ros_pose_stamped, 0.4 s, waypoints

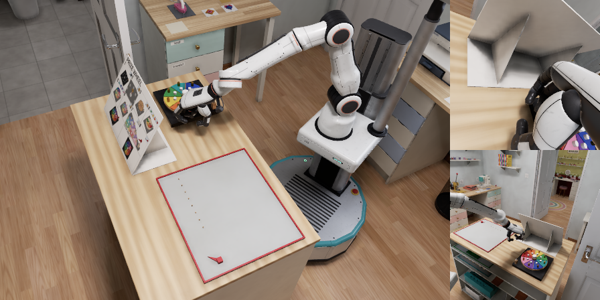R 534 -429 89, 2 -4 -100, 51 -86 5, 19, tips 24 38 154, 24 95 157, 9 61 105, -14 57 94, -30 56 84. Base. Camera 1360 394 1267, -52 -40 -75, -65 75 5
pose: {position: {x: 0.5344, y: -0.4286, z: 0.0886}, orientation: {x: 0.964, y: 0.265, z: 0.004, w: 0.023}}
gripper: {position: 0.0192}
thumb: {thumb_x: 0.0236, thumb_y: 0.0379, thumb_z: 0.1544}
index: {index_x: 0.0238, index_y: 0.0954, index_z: 0.1570}
middle: {middle_x: 0.0093, middle_y: 0.0614, middle_z: 0.1052}
ring: {ring_x: -0.0140, ring_y: 0.0571, ring_z: 0.0936}
little: {little_x: -0.0302, little_y: 0.0555, little_z: 0.0841}
base: {forward: 0.0000, left: 0.0000, turn_left: 0.000}

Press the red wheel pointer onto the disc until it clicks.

pose: {position: {x: 0.6263, y: -0.3087, z: 0.0874}, orientation: {x: 0.942, y: 0.334, z: 0.006, w: 0.018}}
gripper: {position: 0.0194}
thumb: {thumb_x: 0.0238, thumb_y: 0.0380, thumb_z: 0.1544}
index: {index_x: 0.0237, index_y: 0.0946, index_z: 0.1568}
middle: {middle_x: 0.0093, middle_y: 0.0616, middle_z: 0.1048}
ring: {ring_x: -0.0142, ring_y: 0.0573, ring_z: 0.0930}
little: {little_x: -0.0298, little_y: 0.0556, little_z: 0.0842}
base: {forward: 0.0002, left: 0.0000, turn_left: 0.000}
